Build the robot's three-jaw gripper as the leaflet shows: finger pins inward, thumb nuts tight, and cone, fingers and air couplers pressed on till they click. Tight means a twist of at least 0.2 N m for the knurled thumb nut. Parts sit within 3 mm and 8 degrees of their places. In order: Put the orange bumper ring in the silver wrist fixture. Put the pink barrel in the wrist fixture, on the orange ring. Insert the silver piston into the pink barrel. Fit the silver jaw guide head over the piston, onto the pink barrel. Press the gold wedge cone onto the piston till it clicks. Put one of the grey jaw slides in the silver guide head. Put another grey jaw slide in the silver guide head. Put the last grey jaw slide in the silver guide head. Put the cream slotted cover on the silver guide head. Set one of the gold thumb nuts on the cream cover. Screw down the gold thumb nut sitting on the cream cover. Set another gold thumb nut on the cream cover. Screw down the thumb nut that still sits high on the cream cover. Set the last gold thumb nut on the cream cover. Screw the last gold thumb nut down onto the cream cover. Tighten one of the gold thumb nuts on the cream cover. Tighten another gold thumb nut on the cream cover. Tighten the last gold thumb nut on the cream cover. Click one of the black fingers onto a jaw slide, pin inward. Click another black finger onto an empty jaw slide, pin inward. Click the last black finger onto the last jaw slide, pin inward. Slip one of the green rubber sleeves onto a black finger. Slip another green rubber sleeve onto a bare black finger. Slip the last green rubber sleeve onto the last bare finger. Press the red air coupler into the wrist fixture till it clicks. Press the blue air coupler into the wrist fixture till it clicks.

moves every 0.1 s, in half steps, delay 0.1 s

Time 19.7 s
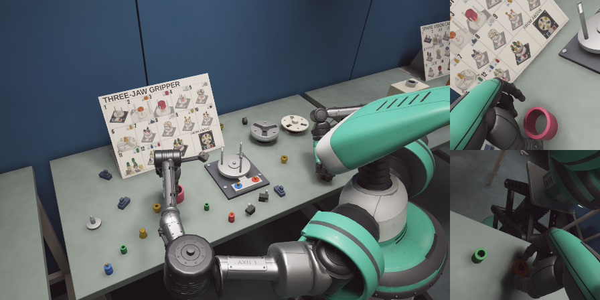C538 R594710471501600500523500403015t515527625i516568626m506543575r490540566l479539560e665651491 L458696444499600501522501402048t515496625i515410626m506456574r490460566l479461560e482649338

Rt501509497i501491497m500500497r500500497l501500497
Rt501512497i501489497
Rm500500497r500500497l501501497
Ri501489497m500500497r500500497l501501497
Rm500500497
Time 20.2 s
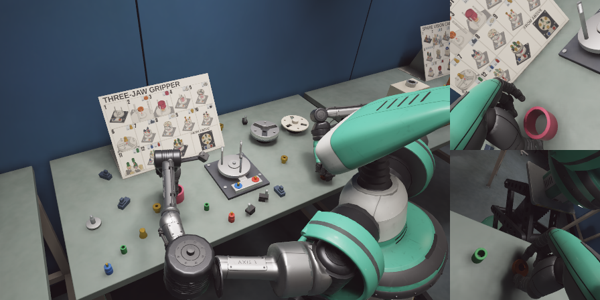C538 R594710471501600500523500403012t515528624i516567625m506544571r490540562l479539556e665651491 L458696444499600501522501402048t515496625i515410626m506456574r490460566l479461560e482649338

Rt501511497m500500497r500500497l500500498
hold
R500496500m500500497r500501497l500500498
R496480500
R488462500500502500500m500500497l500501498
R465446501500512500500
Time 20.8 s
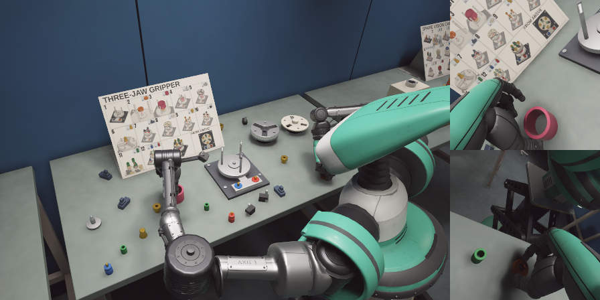C538 R594708471501600500523500403012t515528624i515567625m506544566r490541558l479540553e665650491 L458696444499600501522501402048t515496625i515410626m506456574r490460566l479461560e482649338

R438436504500526500500m500501498r500501499l500501499
R422440505500544500500
R421450503499558503500
R428460503499566503500t500511497m500501499r499501499l500501499
R434466504499570503500
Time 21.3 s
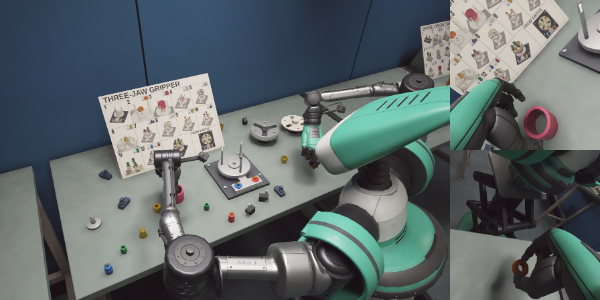C538 R581695472502600500500500400013t515528624i515567625m506545563r490542557l478541551e657633491 L458696444499600501522501402048t515496625i515410626m506456574r490460566l479461560e482649338

R437470505499570503500e504480488
R439474506502568503500e505486490
R437474505502568503500e503488493
R431472504500568504500
R421472503500566504500e468452487
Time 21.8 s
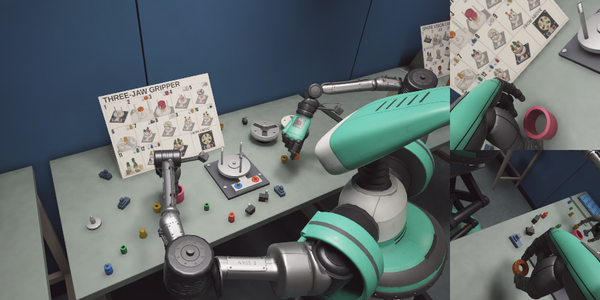C538 R562687473501600501438501421013t514528624i515567625m506545563r490542556l478542551e656628489 L458696444499600501522501402048t515496625i515410626m506456574r490460566l479461560e482649338

R408470505501558502500e446440487
R397468507501538502500e421452499
R390470507501518502500e406476513
R387476506e396502524
R387482506e396516524
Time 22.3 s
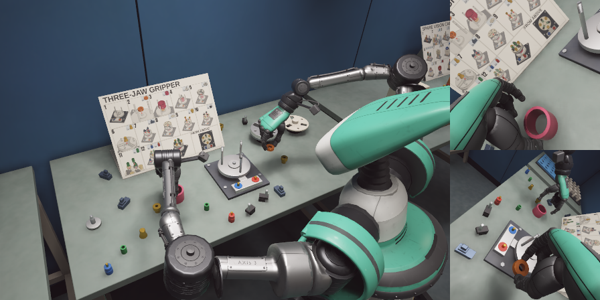C538 R538679474501600501412502452013t514528624i515567625m506545563r490542556l478542551e640616488 L458695444499600501522501402048t515496625i515410626m506456574r490460566l479461560e482649338

R390494507e400528522
R397508507499500503500e406540520
R428530503e433550522
R462550503e466550522
R488564503
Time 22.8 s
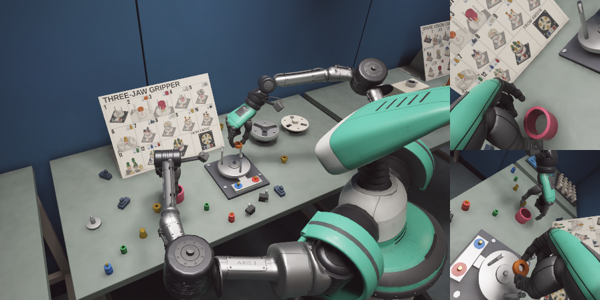C538 R512680476501600501412502452013t514528624i515567625m506545563r490542556l478542551e615623494 L458696444499600501522501402048t515496625i515410626m506456574r490460566l479461560e482649338

R498566504t502511497r500501500
R501560502
R500548500
R502528499
hold
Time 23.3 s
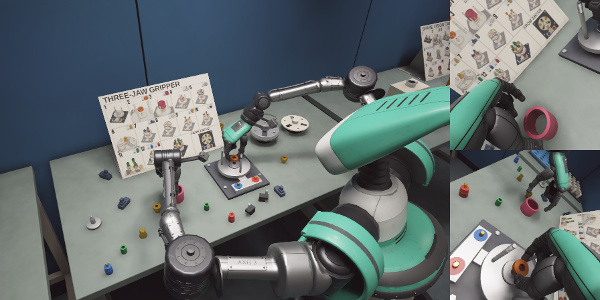C538 R510694476500600501412501452013t515528624i515567625m506545563r490543556l478542551e612630497 L458696444499600501522501402048t515496625i515410626m506456574r490460566l479461560e482649338

hold
hold
hold
hold
R501502502497500502500
R502504503494502502500
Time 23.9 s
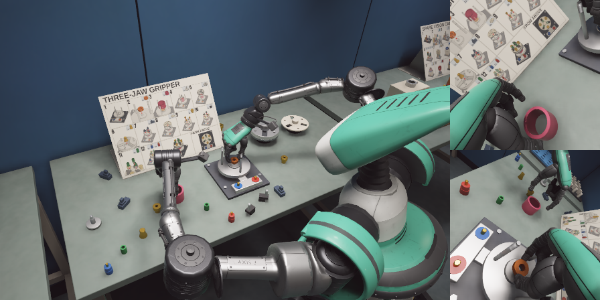C538 R510696476500600501412500452013t515528624i515567625m506545563r490543556l478542550e612631497 L458696444499600501522501402048t515496625i515410626m506456574r490460566l479461560e482649338

R502506503
R499506503
R498506501
R497504499
R499504498
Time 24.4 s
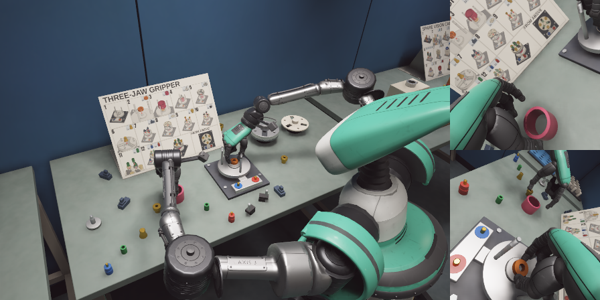C538 R510698477500600498412499453013t515528624i515566625m506545563r490543556l478542550e612633498 L458696444499600501522501402048t515496625i515410626m506456574r490460566l479461560e482649338

R502506499
hold
R500502500
hold
hold
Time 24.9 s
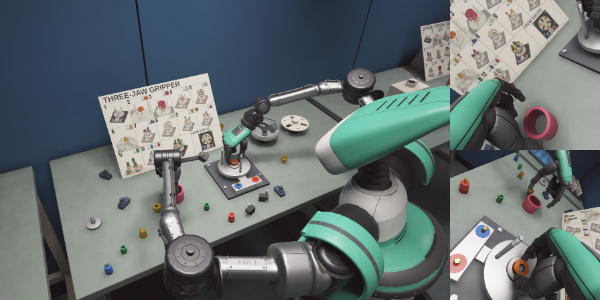C538 R510699476500600498412499453014t515528624i515566625m506545563r490543556l478542550e612633498 L458696444499600501522501402048t515496625i515410626m506456574r490460566l479461560e482649338

Rt501506499i501495499 L502514499497500499500
R500498500499498498500t500501500i500499500 L501530497
Rt500499500i500501500 L501536497
Rt500499500i500501500 L502532499t500498500i500502500
R502496499t500498500i500502500 L502518499t500496500i500504500
R502490499t500498500i500502500
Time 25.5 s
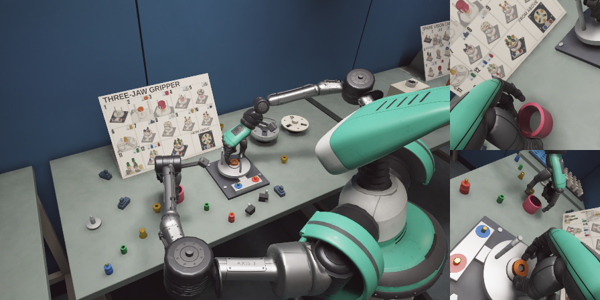C538 R510699476500600498412499452017t515526624i515568625m506545563r490543556l478542551e612633498 L458702444499600499522500402048t515496625i515410626m506456574r490460566l479461560e481651338

R502474499i500502500 L500500500t500496500i500504500
R500456500t500497500i500501500m500499504r500498503l500499503 Lt500497500i500504500
R500438500i500501500m500498507r500497504 Lt500497500i500504500
R500428500m500498507r500498507l501498506 Lt500497500i500504500
R501424502m500500506l501499503 Lt500497500i500505500
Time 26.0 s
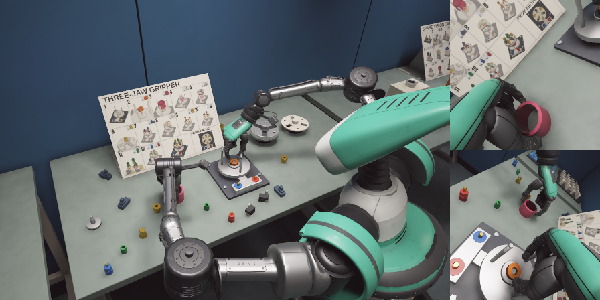C538 R510692476500600498412499452020t515523624i515571625m506545565r490542558l478541552e613630497 L458703444499600499522500402040t515491625i515416626m506456574r490460566l479461560e481652338

R508430505m500500505r500499503l501498503 Lt499497500
R527442523m500500502r500500502l501499503 Lt500501500i499500500
R551458546m500500502r500500502 Lt500496500i500505500m500500499r500500499
R569476563502502499500r500500502 Lt501490499i501510499m500500497r500500497l500500497
R578490569l500500501 Lt501485498i502515498l501500497
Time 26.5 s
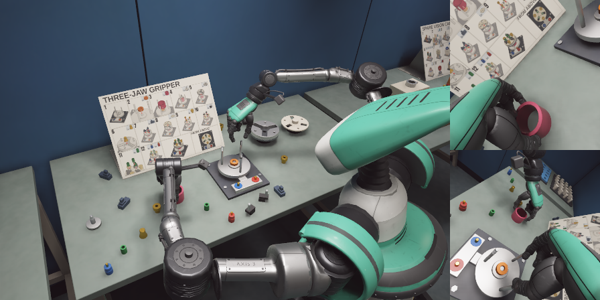C538 R514675480500600498412499453021t515522624i515571625m506543573r490540564l479539558e619627496 L458703444499600500522500402037t515489625i515419626m506456574r490460566l479461560e481652338

R582502571r500500501 Li501513498m500500497r500500497
R582510571 Lt501484498i501516497m500500497r500500497l501499498
R579520571 Lm500500497l501500498
R578526569502498499500 Li501515498m500500497r500500497l500500498
R573534565503500498500 Lm500500497l500500498
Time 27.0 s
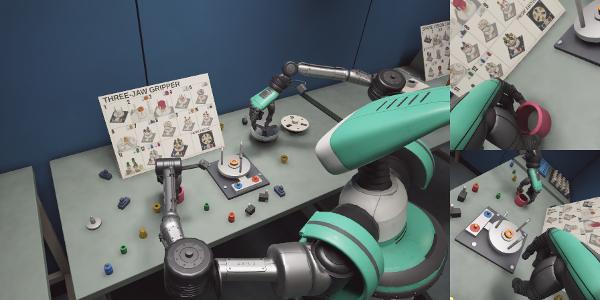C538 R536675500500600499411499453021t515522624i515571625m506543574r490540566l479539559e638634498 L458703444499600499522500402034t515488624i515422625m506456569r490460561l479460555e481652338

R563540557 Lm500500497r500500497l500500498
R544542538501500497500
R525536520 Lm500500497r499499498l500499498
R510522508
hold
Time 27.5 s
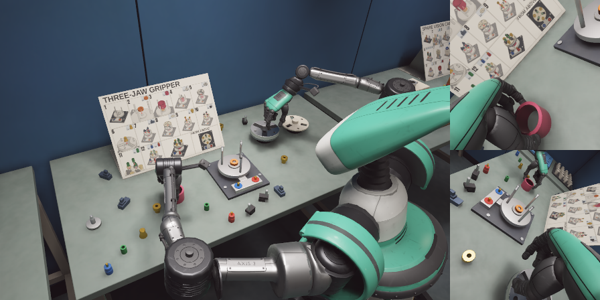C538 R550685512501600500412501453021t515522624i515571625m506543574r490540566l479539559e648641498 L458703444499600499522500402034t515487624i515421625m506456565r490460558l479460553e481652338

Lm500499499r500499499l500499499
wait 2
Lr500498499
L502488499
L504468502500502500500
L516446511500512500500
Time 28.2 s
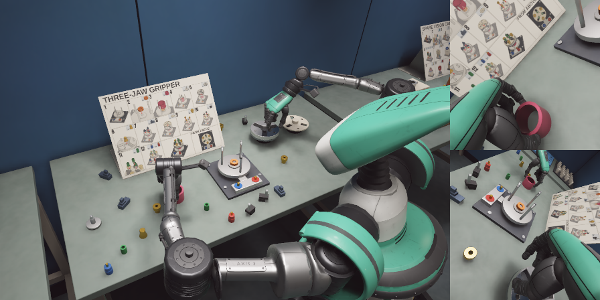C538 R550686512501600500412501453021t515522624i515571625m506543574r490540566l479539559e648642498 L458703444499600499522500402034t515487624i515421625m506455563r490457556l478458551e481652338

L538428526500528500500e501476523
L557420537500544500500e501476538
L570420545500552500500e502476551
L577428550499556498500
L581432552499560498500
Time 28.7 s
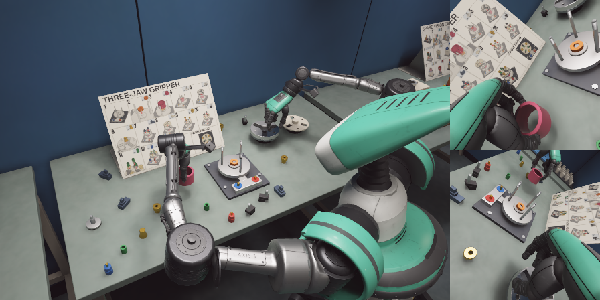C538 R550686512501600500412501453021t515522624i515571625m506543574r490540566l479539559e648642498 L469685451499600500494500400034t515487624i515421625m506455563r490457556l478458551e482647345

L585440555499562498500
L586444556500564500500
L587452558500566500500e530484602
L590460559500568500500e542484606
L589478557499564498500e551492605
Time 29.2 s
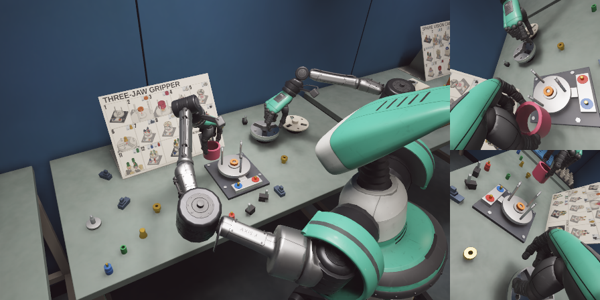C538 R550686512501600500412501453021t515522624i515571625m506543574r490540566l479539559e648642498 L491670465499600499441499419034t515487624i515421625m506455563r490457556l478458551e486643368

L582506554499560498500e557504599
L559534540500544500500
L532558520500524500500
L508570505
L500572500502502499500
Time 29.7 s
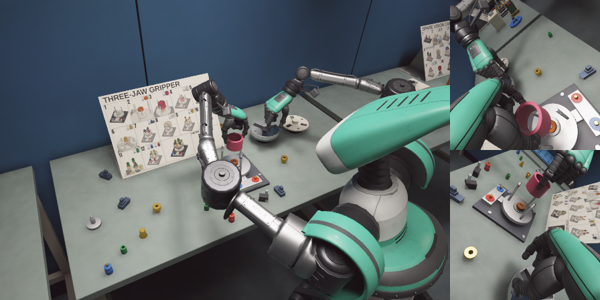C538 R550686512501600500412501453021t515522624i515571625m506543574r490540566l479539559e648642498 L509674477499600499412498453034t515487624i515421625m506455563r490457556l478458551e497645389

L500564500e488528489
L502554499
L502536499
L500518500
hold
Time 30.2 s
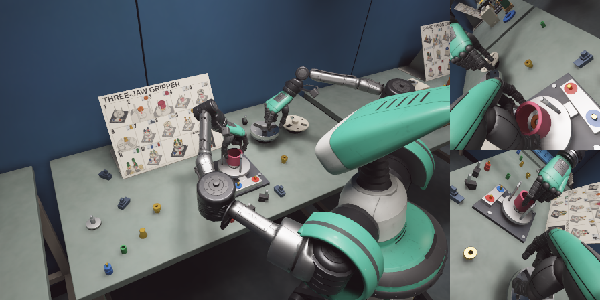C538 R550686512501600500412501453021t515522624i515571625m506543574r490540566l479539559e648642498 L509690477499600499411499454034t515487624i515421625m506455563r490457556l478458551e494652388

hold
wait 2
L502502499
L502504499
L500506500499500503500
L500506500
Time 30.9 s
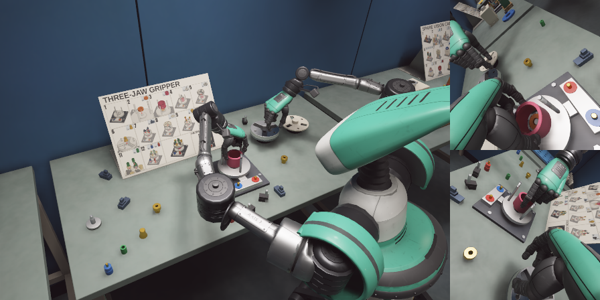C538 R550686512501600500412501453021t515522624i515571625m506543574r490540566l479539559e648642498 L509691477499600499411499454034t515487624i515421625m506455563r490457556l478458551e494653388

L501504502500500500500
L500504500
L502504499
L501504497
hold
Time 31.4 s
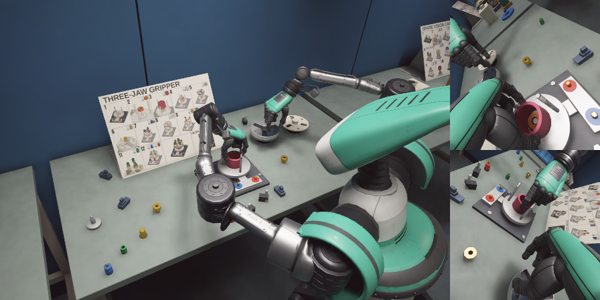C538 R550686512501600500412501453021t515522624i515571625m506543574r490540566l479539559e648642498 L509693477499600499411498454034t515487624i515421625m506455563r490457556l478458551e494654388

L500500500
hold
hold
Lt500488499i501512499
L502500499t500496500i500504500
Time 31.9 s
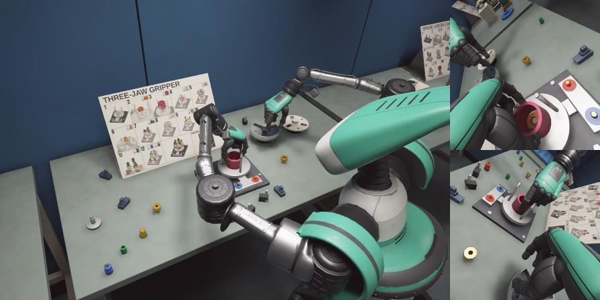C538 R550686512501600500412501453021t515522624i515571625m506543574r490540566l479539559e648642498 L509693477499600499411498453034t515487624i515421625m506455563r490457556l478458551e494654388

Lt500501500i500499500
Lt500501500i500499500
Lt500502500i500498500
L499498498t500502500i500498500
L499490498t500504500i500495500m500500502r500501501l500501501
L500480500t500502500m500501506r500501502l501502503
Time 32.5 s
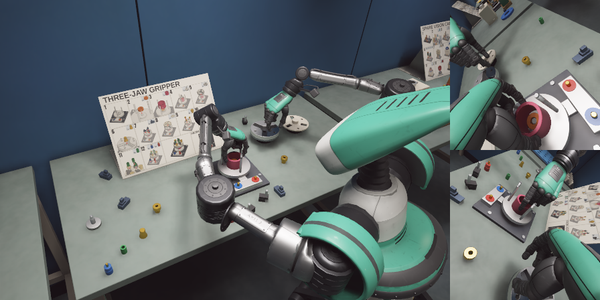C538 R550686512501600500412501453021t515522624i515571625m506543574r490540566l479539559e648642498 L509693477499600499411498453038t515490624i515418626m506455563r490457556l478458551e494654388

L500458500m500500506r500502506l501502505
L500438500m500500506r500501504l500501503
L498428497500498500500m500500505r500503504l500500502e508460505
L491430494500494500500t500497500i500502500m500501505r500501505l500500504
L463444479500482500500t500492500i500507500
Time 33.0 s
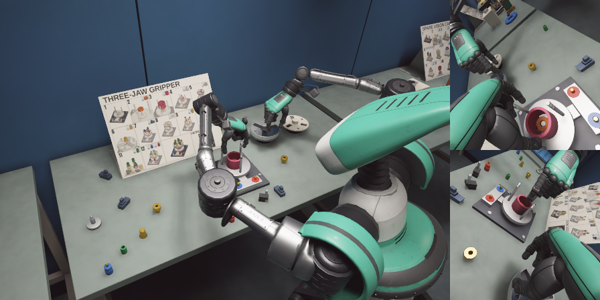C538 R550686512501600500412501453021t515522624i515571625m506543574r490540566l479539559e648642498 L509682477499600499412499453042t515492624i515414626m506456571r490459561l478461555e495649389

L435462461500470500500t500489500i500511500
L413478449500460500500t500490500i500511500
L405490445500454500500t500491500i500512500e461490421
L403496441500454500500t500492500i500506500
L404500443500454500500t500498500i500505500
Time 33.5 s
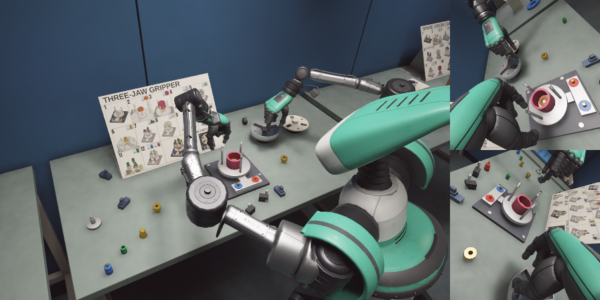C538 R550686512501600500412501453021t515522624i515571625m506543574r490540566l479539559e648642498 L492673467499600499428499430022t515480624i515428626m506457574r490460566l478461559e488645375

L404504443500454500500t500497500
L402508444500454500500t500497499i500506499
L402510444500454500500t500498500i500501500e489498435
L402512444500454500500t500499500
L405510445501454502500
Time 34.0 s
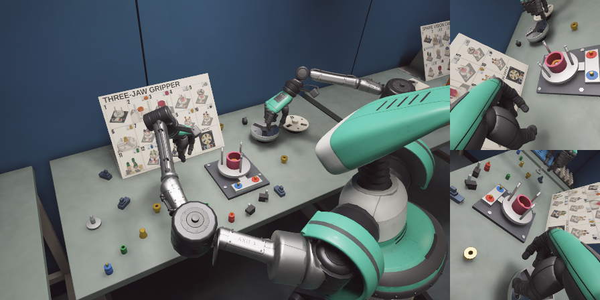C538 R550686512501600500412501453021t515522624i515571625m506543574r490540566l479539559e648641498 L466674453500600499463499407013t515474624i515434625m506457574r490460566l478461559e483645356

L405514445499454503500
L405516445498454501500
L404518443500454500500e499500465
L404518443501454502500
L405518445499454503500
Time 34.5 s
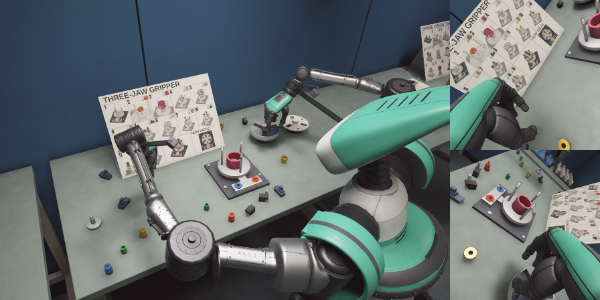C538 R550686512501600500412501453021t515522624i515571625m506543574r490540566l479539559e648641498 L441678438500600499504499400014t515474624i515433626m506457574r490460566l478461559e482646344

L406522446498454501500
L406526446500454500500
L406530446501456502500
L409534447499456503500e499504503
L414540451499458503500e499504510
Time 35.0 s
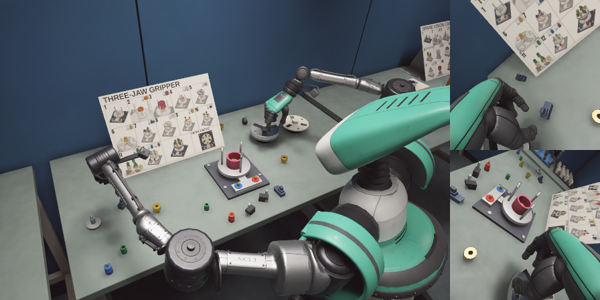C538 R550686512501600500412501453021t515522624i515571625m506543574r490540566l479539559e648642498 L416684424500600500544500410014t515474624i515433626m506457574r490460566l478461559e482649341

L422540457499462503500
L444542469498474501500
L468536483500484500500
L487522494
hold
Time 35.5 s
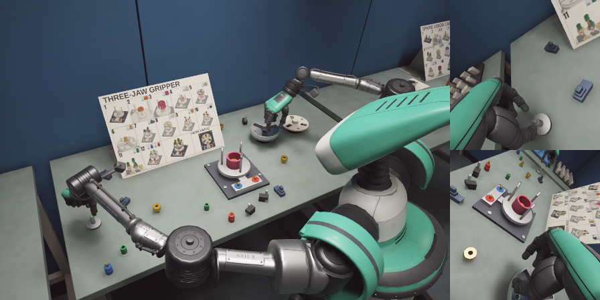C538 R550686512501600500412501453021t515522624i515571625m506543574r490540566l479539559e648642498 L399694414500600499568499426014t515474624i515433626m506457574r490460566l478461559e481651345

hold
hold
hold
L500510500
L500520500499500503500
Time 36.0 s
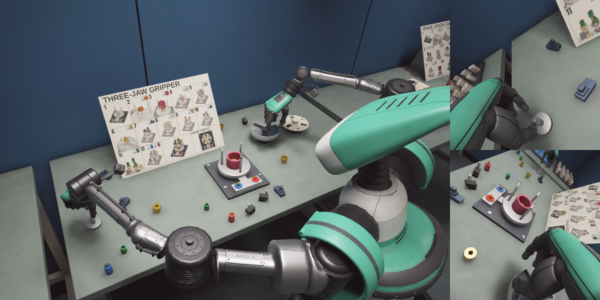C538 R550686512501600500412501453021t515522624i515571625m506543574r490540566l479539559e648642498 L399696414500600499568500427014t515474624i515433626m506457574r490460566l478461559e481652345

L500528500
L500530500500500500500
L500528500
L500522500
L500512500
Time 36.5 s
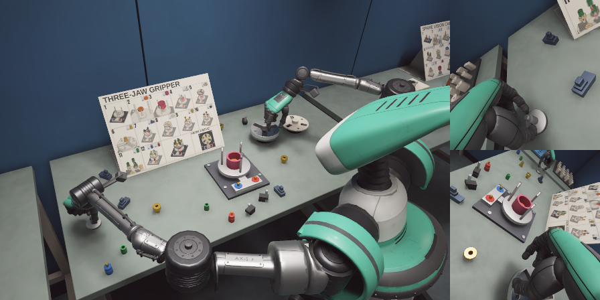C538 R550686512501600500412501453021t515522624i515571625m506543574r490540566l479539559e648642498 L398703414499600499568500427014t515474624i515433626m506457574r490460566l478461559e481655345

hold
hold
Lt500497500i500504500
Lt500495500i500507500
hold
Lt500496500i501507500
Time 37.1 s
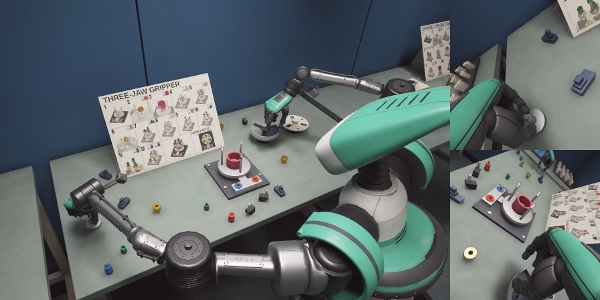C538 R550686512501600500412501453021t515522624i515571625m506543574r490540566l479539559e648642498 L398704414499600499568500427010t515471624i515436626m506457574r490460566l478461559e481655345

Lt500496500i501507500
Lt500496500i501507500
L502500499t500499500i501504499
Lt500494498i501509497m500500499r500500499
Lt501488496i502513495m500500497r500500497l501500497
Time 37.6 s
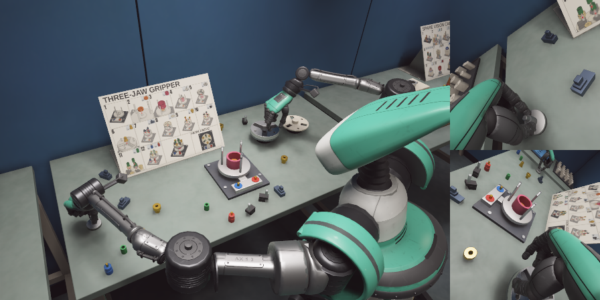C538 R550686512501600500412501453021t515522624i515571625m506543574r490540566l479539559e648642498 L398704414499600499568500427004t515468625i516443627m506457574r490460566l478461559e481655345

Lt501484495i502515494
Lm500500497r500500497
Lt502484495i503515494m500500497r500500497l501500498
Lm500500497l501499498
Lm500500497r500500497l500500498
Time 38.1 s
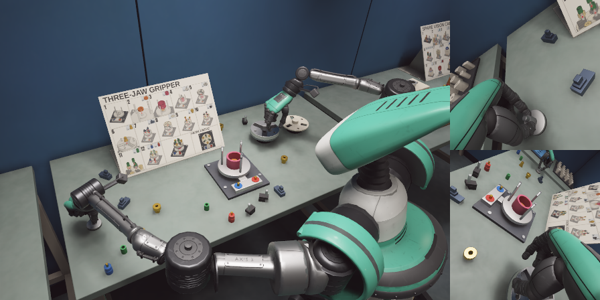C538 R550686512501600500412501453021t515522624i515571625m506543574r490540566l479539559e648642498 L398704414499600499568500427002t515468624i516444626m506457570r490460561l479461555e481655344

Lm500500497l500500498
L501496502m500500497r500499497l500500498
L504480502
L512462507500502500500m500500497l500499498
L536444519500506500500m500499498r499499499
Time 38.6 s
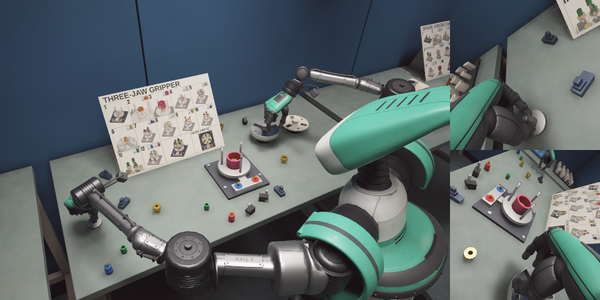C538 R550686512501600500412501453021t515522624i515571625m506543574r490540566l479539559e648642498 L399702414499600499568500427002t515467624i517444626m506456565r491459558l479460552e481655344

L563438535500512500500e506466472
L581440545500514500500
L587446551500514500500m500499499r500499499l500499500
L591452553499516498500
L592454555499516498500
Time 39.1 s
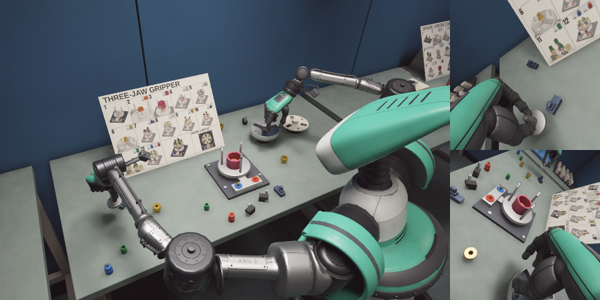C538 R550686512501600500412501453021t515522624i515571625m506543574r490540566l479539559e648642498 L414689423498600499561500421003t515467624i517444626m506455563r490458557l478459551e482648339

L594458554501516497500e504476500
L596460553501516497500
L597464554499518498500
L596464557500518500500t503484495r500499499
L595468555500516500500
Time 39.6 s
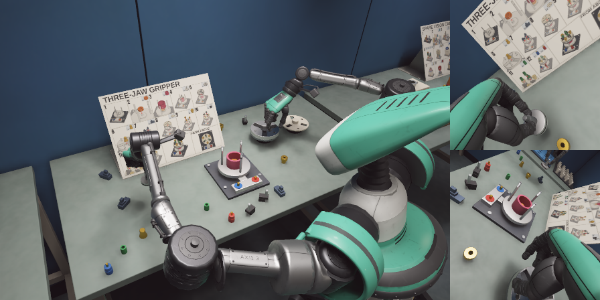C538 R550686512501600500412501453021t515522624i515571625m506543574r490540566l479539559e648642498 L439678437499600499549500413003t515467624i517444626m506455563r490458556l478458551e483643339

L597468554501516497500e502476529
L598470556501516497500e506474534
L598474556499516498500e506478539
L598476556500518500500e505484542
L598478556500518500500e508484545
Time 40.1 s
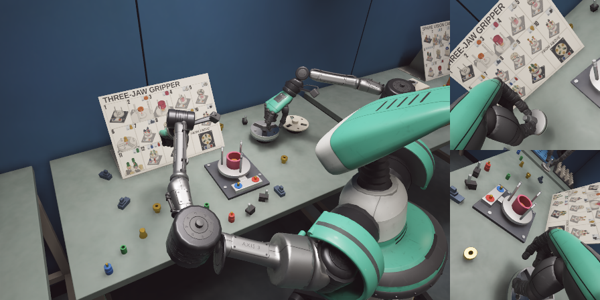C538 R550686512501600500412501453021t515522624i515571625m506543574r490540566l479539559e648642498 L467670453499600499534499406003t516467624i517444626m506455563r490457556l478458551e484637347

L599480558502518499500e511480550
L601486557501516497500e513482553
L599490558499516498500e517482556
L599498558500518500500
L595512555500516500500
